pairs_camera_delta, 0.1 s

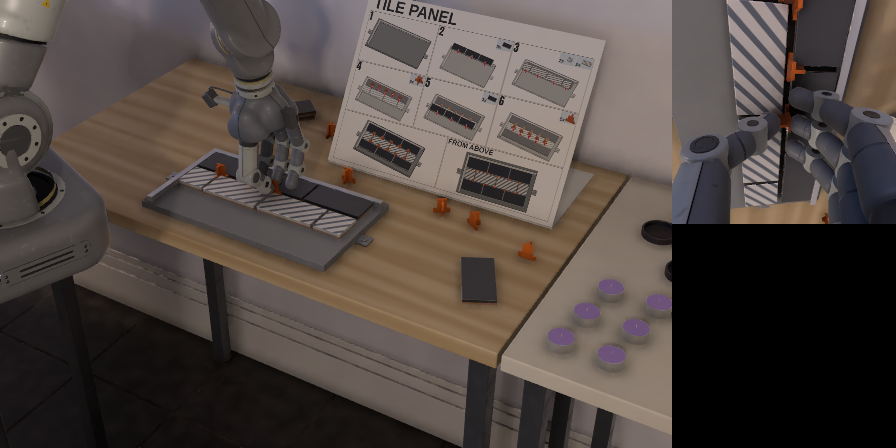R -107 -74 1651, 9 76 65, 51 -59 62, 9, tips 0 -16 175, 30 13 177, 0 16 178, -30 13 176. Base. Camera 906, -2 -83 -56

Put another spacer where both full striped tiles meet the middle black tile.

position x=+0 y=+0 z=+0 rotation rx=+0.0 ry=+0.1 rz=+0.0 grip=-9 thumb thumb_x=+0 thumb_y=+2 thumb_z=-1 index index_x=+0 index_y=+1 index_z=+0 middle middle_x=+0 middle_y=-2 middle_z=+0 ring ring_x=+0 ring_y=+0 ring_z=+0 | base forward=+0 left=+0 turn_left=+0.0
